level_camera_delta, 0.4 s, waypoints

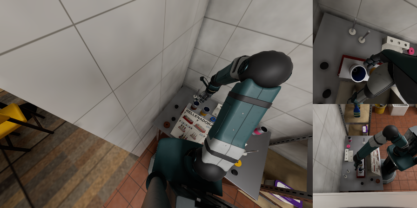R 327 691 434, -55 80 -24, 73 60 31, 91, tips 15 -7 124, 23 99 126, 7 100 125. Base. Camera 931, 0 86 51, 100 0 0

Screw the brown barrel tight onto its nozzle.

R499527503500418500500t500501499i500499500m500499500 B500500500
